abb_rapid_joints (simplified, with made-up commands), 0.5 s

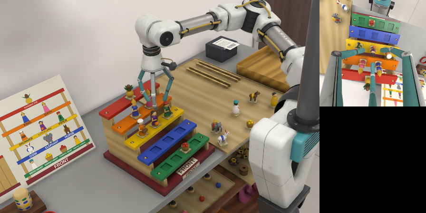R joints 107 29 -91 106 104 -92 5, 548 -34 269, 4 1 -100, 30 95 2, 55, tips 0 -34 200, 29 17 200, -29 17 200. Torso joints 455. Base. Camera -305 687 1028, 62 -54 -57, -70 -71 -9
MoveAbsJ [107.0,28.7,-90.6,105.5,104.0,-92.4,4.6], v10, fine, tool0;
g_MoveTo 54.9;
Set_thumb [0.0,-34.1,199.8];
Set_index [29.2,16.9,199.7];
Set_middle [-29.2,16.7,199.9];
Set_torso [455.0];
Set_base [0.0,0.0,0.0];

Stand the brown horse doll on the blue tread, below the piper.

MoveAbsJ [105.4,50.7,-94.0,117.2,100.8,-92.0,9.0], v300, fine, tool0;
g_MoveTo 56.5;
Set_thumb [0.0,-34.5,199.8];
Set_index [29.8,17.3,199.6];
Set_middle [-30.0,17.3,200.0];
Set_base [0.0,-0.1,0.0];
